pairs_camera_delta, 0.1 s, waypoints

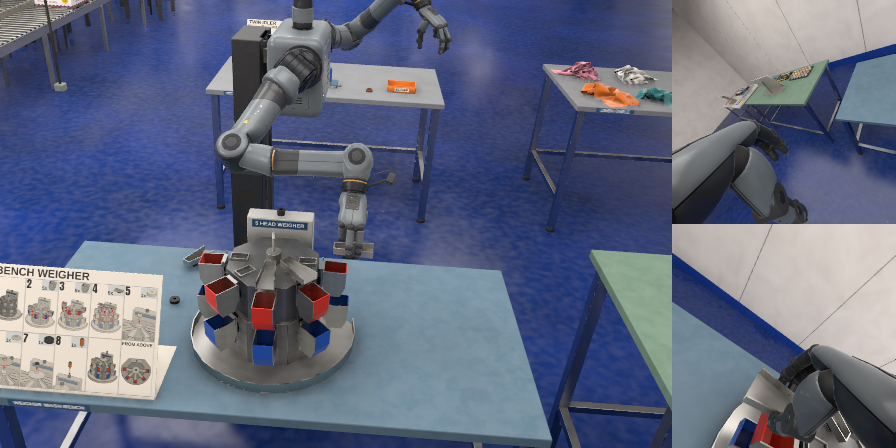R 48 59 1550, -5 86 50, -14 49 -86, 33, tips 17 20 124, 26 70 125, 6 69 125, -14 43 56. L 335 -623 2176, -4 86 52, -81 -33 48, 69, tips 17 -4 124, 27 -89 125, 6 -89 125, -13 -40 67. Base. Camera 1865, 5 -86 -51

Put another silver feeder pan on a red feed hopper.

R: position x=-93 y=-11 z=+8 rotation rx=+0.2 ry=-0.5 rz=+0.3 grip=-15 thumb thumb_x=+1 thumb_y=+16 thumb_z=-3 index index_x=-1 index_y=-8 index_z=-2 middle middle_x=+0 middle_y=-8 middle_z=-2 ring ring_x=+0 ring_y=+0 ring_z=+0 | L: position x=+0 y=+0 z=+0 rotation rx=+0.0 ry=+0.0 rz=+0.1 grip=+1 thumb thumb_x=+0 thumb_y=+0 thumb_z=+0 index index_x=+0 index_y=+0 index_z=+0 middle middle_x=+0 middle_y=+0 middle_z=+0 ring ring_x=+0 ring_y=+0 ring_z=-1 | base forward=+0 left=+0 turn_left=+0.0
